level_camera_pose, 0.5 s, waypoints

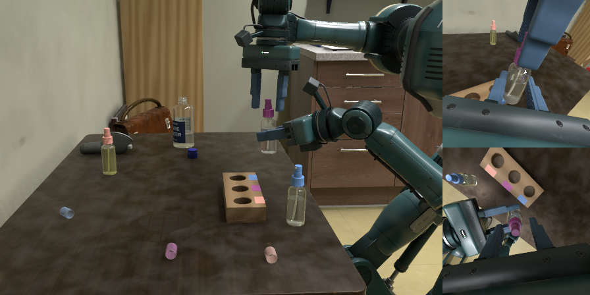R 97 186 931, -4 100 -6, -83 0 55, 46. L 99 251 929, -77 29 57, 60 2 80, 32. Base. Camera 1111, 0 29 96, 100 0 0
R524546483496600494417500555046 L525563482423529557560502580032 B500500500

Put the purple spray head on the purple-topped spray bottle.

R524546483499600500417499555046 L525563482423529557560502580022 B500501500
